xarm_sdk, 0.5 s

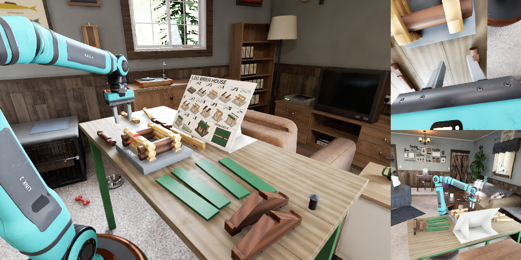R 387 264 118, 0 -1 -100, -100 -2 0, 47. Camera 77 -614 405, 59 72 -37, 77 -64 -2
arm.set_servo_cartesian([387.0, 264.3, 117.6, -179.8, -0.4, -88.8])
arm.set_gripper_position(364)

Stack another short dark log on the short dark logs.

arm.set_servo_cartesian([333.4, 356.3, 74.1, -180.0, 0.1, -88.2])
